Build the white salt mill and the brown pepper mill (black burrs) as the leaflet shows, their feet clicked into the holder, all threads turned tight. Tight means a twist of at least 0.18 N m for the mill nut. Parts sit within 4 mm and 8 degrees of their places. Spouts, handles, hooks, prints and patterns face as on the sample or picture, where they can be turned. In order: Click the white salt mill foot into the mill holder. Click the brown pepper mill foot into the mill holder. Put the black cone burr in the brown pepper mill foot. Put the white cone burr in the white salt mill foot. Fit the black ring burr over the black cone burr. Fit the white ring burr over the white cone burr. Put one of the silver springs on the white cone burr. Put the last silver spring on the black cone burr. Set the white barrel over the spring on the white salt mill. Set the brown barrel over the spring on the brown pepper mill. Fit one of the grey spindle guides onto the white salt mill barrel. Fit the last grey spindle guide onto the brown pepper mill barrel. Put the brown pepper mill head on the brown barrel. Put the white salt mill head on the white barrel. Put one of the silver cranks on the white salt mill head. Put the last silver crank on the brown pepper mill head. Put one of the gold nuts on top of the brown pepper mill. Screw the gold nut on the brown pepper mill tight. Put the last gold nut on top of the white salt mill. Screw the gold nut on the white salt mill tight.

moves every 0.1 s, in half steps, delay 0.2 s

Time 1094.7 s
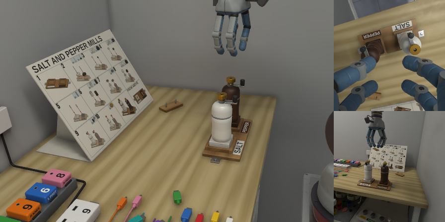C526 R539562469500600500442499418034t518476646i518525646m482524646r482476647e583471390

hold
hold
hold
hold
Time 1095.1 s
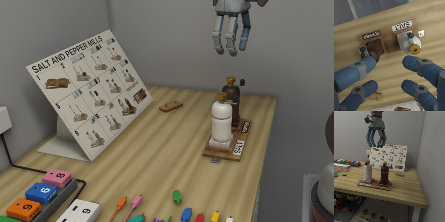C526 R538562469500600500442500418034t518476646i518525646m482524646r482476647e583471390

hold
hold
hold
hold
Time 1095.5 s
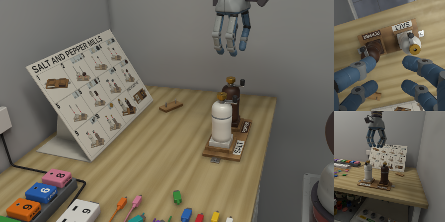C526 R538562469500600500442500418034t518476646i518525646m482524646r482476647e583471390

done
